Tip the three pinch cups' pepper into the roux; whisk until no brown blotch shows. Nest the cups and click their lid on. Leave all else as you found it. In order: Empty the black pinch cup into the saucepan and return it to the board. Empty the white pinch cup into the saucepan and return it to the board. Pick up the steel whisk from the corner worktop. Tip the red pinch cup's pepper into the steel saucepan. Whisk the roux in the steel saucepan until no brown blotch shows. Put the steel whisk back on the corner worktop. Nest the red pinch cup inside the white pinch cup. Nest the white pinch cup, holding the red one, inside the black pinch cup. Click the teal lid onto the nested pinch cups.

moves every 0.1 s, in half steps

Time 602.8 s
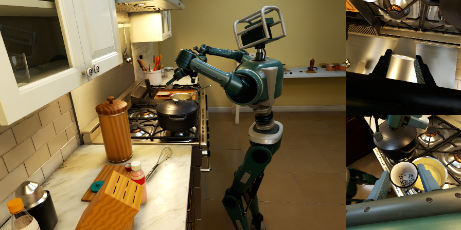C522 R534586657459557429413500549057e629571700 L490596623424558530462499407046e515545535

L498500496502500500500
hold
hold
hold
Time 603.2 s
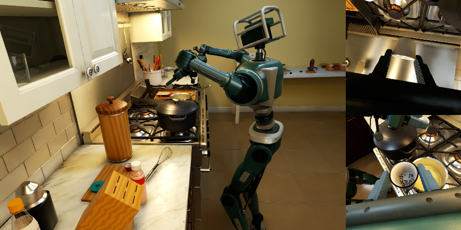C522 R534586655460557429413500549057e629571699 L489596622424557531463500407046e515545535

hold
L500500498
hold
hold
hold
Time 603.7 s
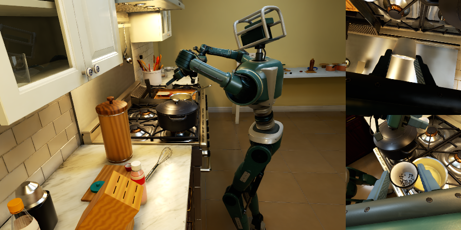C522 R534586655460557429413500549057e629571699 L489596622424558531463500407046e515545535

R496500498491510489500
R492500497480520474500
R479500494468532456500
R467502491461540443500
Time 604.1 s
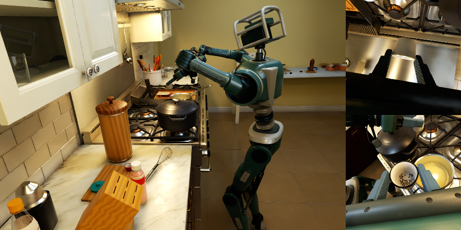C522 R532586655460555427422521559057e627571699 L489596622424557531463500407046e515545535

R453512486457542435500
R445524485456540433500
R438538483456538431500e434498479
R438548483458538431500
